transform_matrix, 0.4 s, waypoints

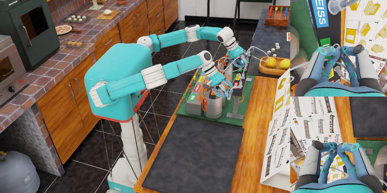R 611 -47 257, 62 -20 -76, -30 83 -47, 5, tips 0 -14 121, 5 0 117, 0 4 116, -14 0 122. L 644 287 234, 53 2 -85, 60 70 39, 5, tips 0 13 121, 4 0 117, 0 -6 117, -16 0 122. Base. Camera 773 -1221 1138, -37 72 -59, 92 38 -11
right matrix: -0.723 -0.302 0.621 0.611 -0.519 0.831 -0.200 -0.047 -0.456 -0.467 -0.758 0.257; gripper: 0.005; thumb: 0.000 -0.014 0.121; index: 0.005 0.000 0.117; middle: 0.000 0.004 0.116; ring: -0.014 0.000 0.122
left matrix: -0.597 0.600 0.532 0.644 0.716 0.698 0.016 0.287 -0.362 0.390 -0.847 0.234; gripper: 0.005; thumb: 0.000 0.013 0.121; index: 0.004 0.000 0.117; middle: 0.000 -0.006 0.117; ring: -0.016 0.000 0.122
base: 0.000 0.000 0.000

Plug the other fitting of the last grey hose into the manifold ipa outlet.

right gripper: 0.000; thumb: 0.002 0.010 0.104; index: -0.016 0.000 0.100; middle: 0.000 -0.016 0.099; ring: 0.016 -0.006 0.098
left matrix: -0.601 0.603 0.525 0.644 0.717 0.697 0.019 0.288 -0.354 0.388 -0.851 0.222; gripper: 0.000; thumb: 0.000 -0.017 0.095; index: -0.025 0.000 0.086; middle: 0.000 0.026 0.084; ring: 0.026 0.000 0.080
base: 0.000 0.000 -0.001
